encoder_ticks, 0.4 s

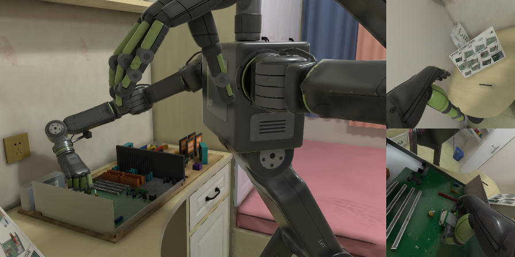R joints 59 41 -72 57 107 -89 -114, 468 -283 52, 0 0 -100, -55 83 0, 20, tips 17 22 107, 17 70 108, 6 45 64, -10 42 58, -22 41 52. L joints 89 104 -41 120 104 -96 21, 285 429 473, 0 -2 -100, -100 0 0, 96, tips 15 12 123, 21 -106 124, 4 -106 125, -13 -107 122, -28 -104 102. Torso joints 458. Base. Camera 356 795 531, -23 -94 -25, -97 24 -1
2718,2514,1230,2692,3263,1037,746,20,17,22,107,17,70,108,6,45,64,-10,42,58,-22,41,52,3059,3230,1587,3413,3232,959,2291,96,15,12,123,21,-106,124,4,-106,125,-13,-107,122,-28,-104,102,458,0,0,2048

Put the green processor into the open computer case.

2740,2442,1176,2616,3231,981,603,5,17,25,105,18,65,106,7,45,64,-10,41,58,-21,41,52,3060,3232,1586,3415,3233,960,2290,96,15,12,123,21,-106,124,4,-106,125,-13,-107,122,-28,-104,102,458,0,0,2048
